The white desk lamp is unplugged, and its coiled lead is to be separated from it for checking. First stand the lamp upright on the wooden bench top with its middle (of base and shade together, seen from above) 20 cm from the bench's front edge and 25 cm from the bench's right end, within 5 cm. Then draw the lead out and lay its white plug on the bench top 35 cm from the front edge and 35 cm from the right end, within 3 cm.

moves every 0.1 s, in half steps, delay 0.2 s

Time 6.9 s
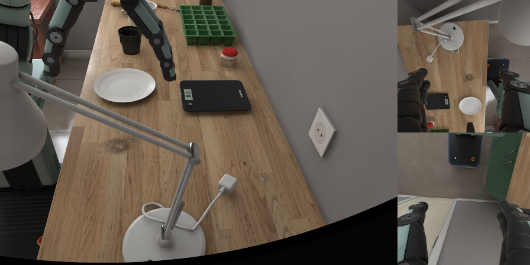C542 R345560325500600500599500512153t500408677i515590678m485590678e288512390 L476565360500600500401500488152t500592677i515409678m485409678e426511433

hold
L502500498490488499500t500496500i500504500m500504500
L505504497476468499500t500493500i500508500m500508500
L506504499465454501500t500490500i500510500m500510500
L506504499461448504500t500490500i500510500m500510500
L508504497461448506500t500491500i500510500m500510500
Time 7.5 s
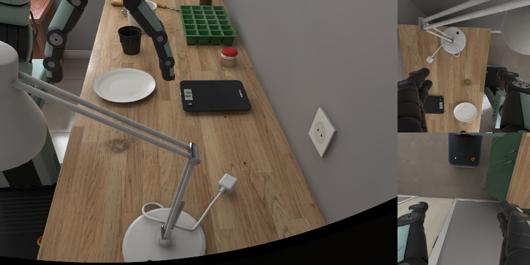C542 R345561325500600500599500512153t500408677i515590678m485590678e288512390 L477566359501599490404499474148t500586677i515416678m485416678e425510437

L507504495460450510500t500493500i500510500m500510500
L507504495458452512500t500494500i500510500m500510500
L509504495457454516500t500494500i500511500m500511500
L507504495459454520500t500493500i500511500m500511500
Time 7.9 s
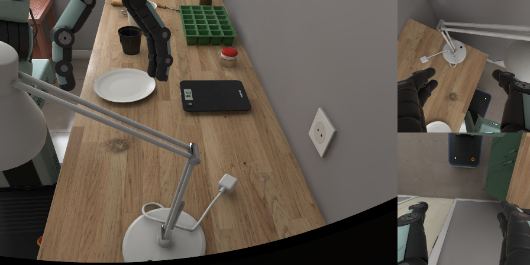C542 R345561325500600500599500512153t500408677i515590678m485590678e289512390 L478567358504593464420482443124t500575677i515429678m485429678e420507450

L507506495458456522500t500493500i500511500m500511500
L507506495458458524500t500492500i500511500m500511500
L507506495458460526500t500492500i500511500m500511500
L507506495458464528500t500491500i500511500m500511500
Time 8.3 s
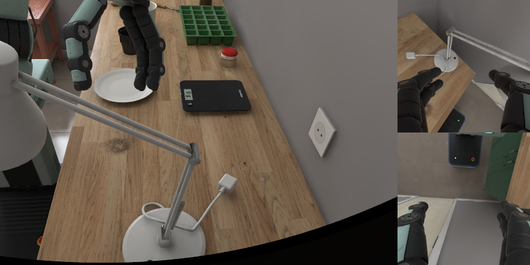C542 R345561325500600500599500512153t500408677i515590678m485590678e288512390 L480568356508580440445453431102t500567677i515442678m485442678e414506461

L505506493459468530500t500491500i500512500m500512500
L505506493461470533500t500491500i500512500m500512500
L505506495463474531500t500491500i500505500m500505500
L505506495465478531500t500491500i500505500m500505500
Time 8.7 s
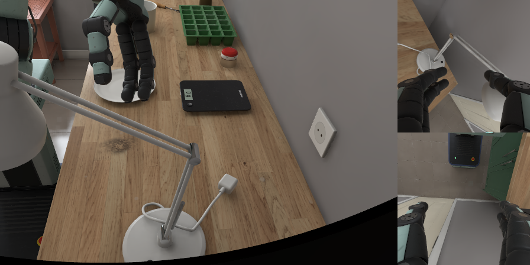C542 R345560325500600500599500512153t500408677i515590678m485590678e288512390 L481569354510561422475425438078t500556677i515456678m485456678e412506468

L505504493465480531500t500490500i500504500m500504500
L505504493465482531500t500489500
L503506492465484531500t500493499i500506499m500506499
L503506492465486533500t500499500i500501500m500501500
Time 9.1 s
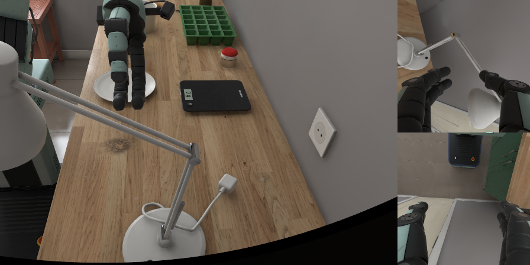C542 R345560325500600500599500512153t500408677i515590678m485590678e288512390 L482569352512542410503409458060t500545677i515462678m485462678e414508472

L501504490464488537500t500498500
L504504488460490541500t500498500i500498500m500498500
L504506486459492543500
L505504479464494537500
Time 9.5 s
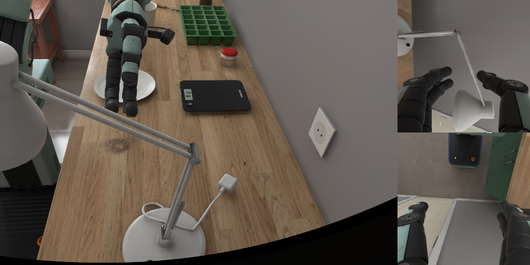C542 R345560325500600500599500512153t500408677i515590678m485590678e288512390 L483570350512521403530406483053t500540677i515464678m485464678e419510472

L506502473472496528500
L503502480484498516500
hold
hold
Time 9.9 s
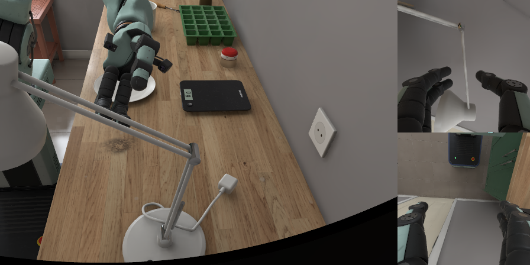C542 R345560325500600500599500512153t500408677i515590678m485590678e288512390 L484571345514501401552415506052t500538677i515463678m485463678e424509458

hold
hold
hold
L502498470
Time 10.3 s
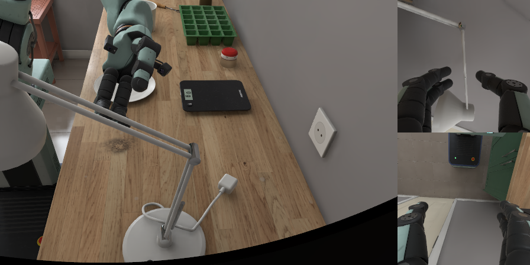C542 R345560325500600500599500512153t500408677i515590678m485590678e288512390 L484570345514500401553416507052t500538677i515463678m485463678e424509455

L505496440
L506498430
L506498446
L502496472
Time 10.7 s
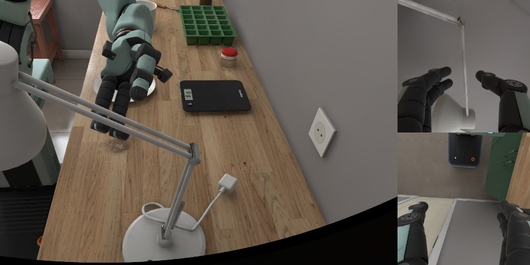C542 R345560325500600500599500512153t500408677i515590678m485590678e288512390 L485570337513500401553416507052t500538677i515463678m485463678e425509449

L499498492
hold
hold
Lt500488500i500510500m500510500
Lt500474497i500520498m500520498
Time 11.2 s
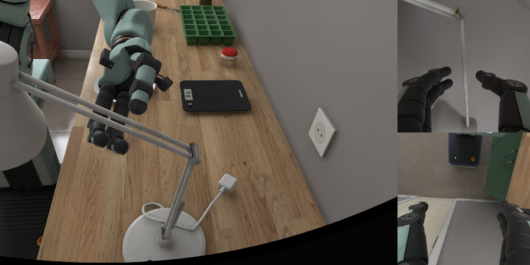C542 R345560325500600500599500512153t500408677i515590678m485590678e288512390 L485570332514500401553416507052t500538677i515463678m485463678e425510443

Lt500474497i500526492m500526492
Lt500475495i500525491m500525491
Lt500485496i500524489m500524489
Lt500478491i500520490m500520490
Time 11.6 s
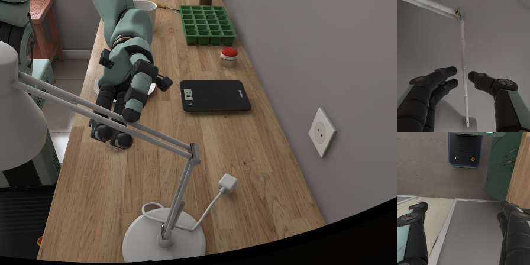C542 R345560325500600500599500512153t500408677i515590678m485590678e288512390 L485570332514500401553416507013t500517675i515481676m485481676e425510443

Lt500472487i500522487m500522487
Li500522486m500522486
hold
hold
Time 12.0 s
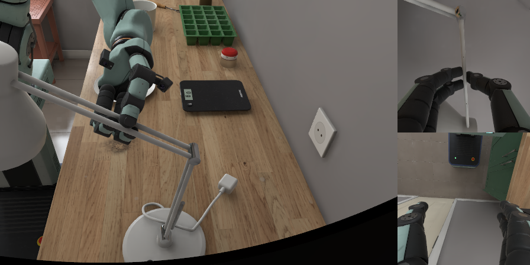C542 R345560325500600500599500512153t500408677i515590678m485590678e288512390 L485570332514500401553416508000t500511676i515491671m485492671e425510443

L500494502
L500486502500502498500
L499476504500506498500
L501466508500510500500
L502460516500516500500
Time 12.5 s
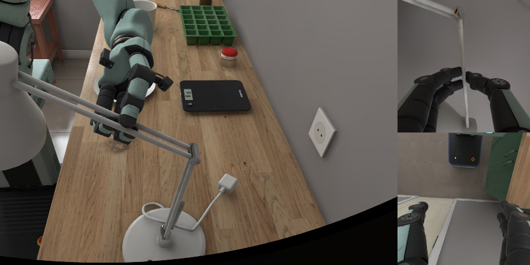C542 R345561324500600500599500512153t500408677i515590678m485590678e288512390 L485569332513500401553415507000t500510676i515490671m485490671e425510443

L501462522500520500500
L502474529498524500500
L503482537498528500500
L502488545500530500500
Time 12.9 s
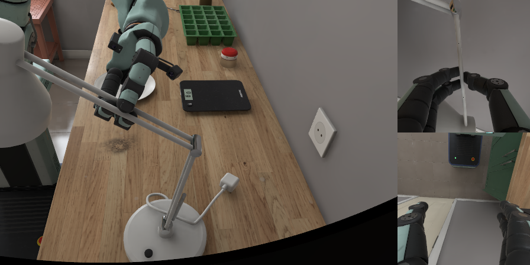C542 R345560325500600500599500512153t500408677i515590678m485590678e289512390 L486564335501500400553415500000t500506674i515488672m485488672e426510445

L501490551498530500500
L502488555498528500500
L502488555500528500500
L502490553500530500500
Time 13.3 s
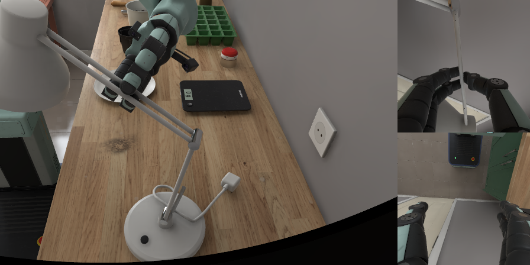C542 R345560324500600500599500512153t500408677i515590678m485590678e288512390 L485564345481500402552415489000t500505674i515487673m485488672e429512437

L503496551498530500500
L504500543498528500500
L503502537498528500500
L500502526498526500500
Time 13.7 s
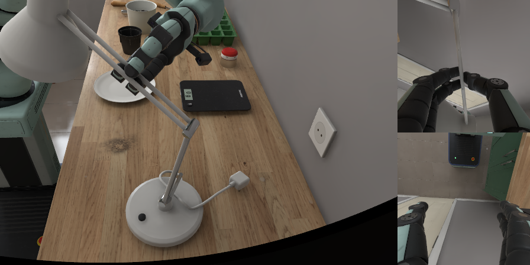C542 R345561324500600500599500512153t500408677i515590678m485590678e288512390 L485564356461501408549416478000t500505674i515487673m485488672e435517431

L501502518498520502500
L501500510496514501500
L499498506496508499500
L498496502498504500500
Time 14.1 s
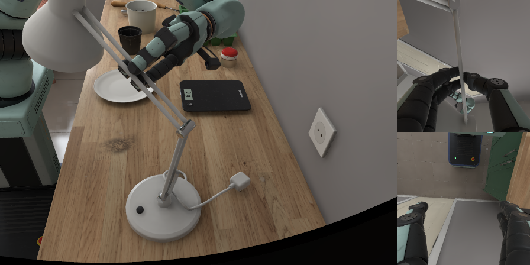C542 R346561324500600500599500512153t500408677i515590678m485590678e288512390 L486566361446501416545416470000t500505674i515487673m485488672e444523428

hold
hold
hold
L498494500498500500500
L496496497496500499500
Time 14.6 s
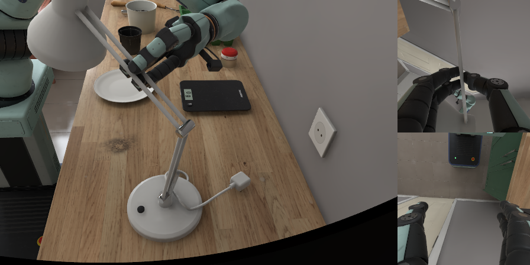C542 R345561325500600500599500512153t500408677i515590678m485590678e288512390 L486566362444500417544416470000t500506674i515488672m485488672e446525428

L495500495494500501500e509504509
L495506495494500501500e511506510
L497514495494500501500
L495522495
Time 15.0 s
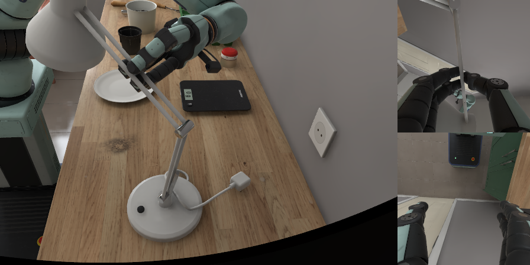C542 R345560325500600500599500512153t500408677i515590678m485590678e288512390 L485566361444497417545415472000t500506675i515488672m485488672e447525429

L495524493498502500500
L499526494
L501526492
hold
